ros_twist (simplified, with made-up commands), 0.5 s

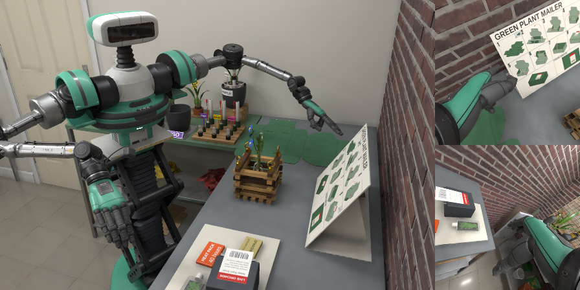R 512 -317 1055, 22 -3 -98, 97 -14 22, 96, tips 15 -12 123, 21 106 124, 4 106 125, -13 107 122, -28 104 102. L 467 539 1029, 12 -32 -94, -93 -36 0, 57, tips 49 -77 93, 26 -144 96, 4 -154 102, -9 -33 67, -18 -29 90. Base. Camera 1225 -579 1650, -69 57 -45, 65 76 -4

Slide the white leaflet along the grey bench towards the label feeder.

right_twist: {linear: {x: 0.000, y: 0.000, z: 0.000}, angular: {x: 0.00, y: 0.00, z: 0.00}}
right_gripper: {position: 0.096}
right_thumb: {thumb_x: 0.000, thumb_y: 0.000, thumb_z: 0.000}
right_index: {index_x: 0.000, index_y: 0.000, index_z: 0.000}
right_middle: {middle_x: 0.000, middle_y: 0.000, middle_z: 0.000}
right_ring: {ring_x: 0.000, ring_y: 0.000, ring_z: 0.000}
right_little: {little_x: 0.000, little_y: 0.000, little_z: 0.000}
left_twist: {linear: {x: 0.086, y: 0.034, z: -0.147}, angular: {x: -0.01, y: 0.00, z: 0.01}}
left_gripper: {position: 0.056}
left_thumb: {thumb_x: 0.011, thumb_y: -0.003, thumb_z: -0.008}
left_index: {index_x: 0.000, index_y: 0.000, index_z: 0.000}
left_middle: {middle_x: 0.000, middle_y: 0.000, middle_z: 0.000}
left_ring: {ring_x: 0.000, ring_y: 0.000, ring_z: 0.000}
left_little: {little_x: 0.002, little_y: 0.003, little_z: -0.014}
cmd_vel: {linear: {x: 0.000, y: 0.000}, angular: {z: 0.000}}
